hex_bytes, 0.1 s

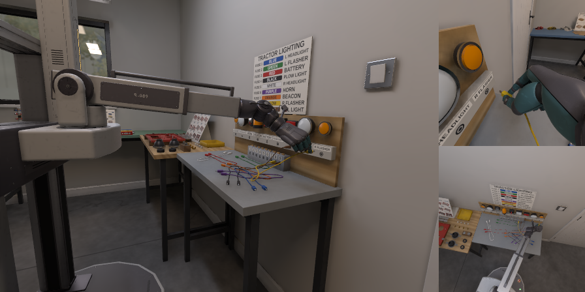R 339 151 827, 57 78 26, 42 0 -91, 0, tips 22 41 121, 17 61 122, 7 32 70, -8 28 64, -17 31 56. Base. Camera 1074, 0 17 99, 100 -2 0

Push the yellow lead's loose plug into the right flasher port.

84480B85B8097FA7F7FFF800800800800800800800800800800800800800800800800800800
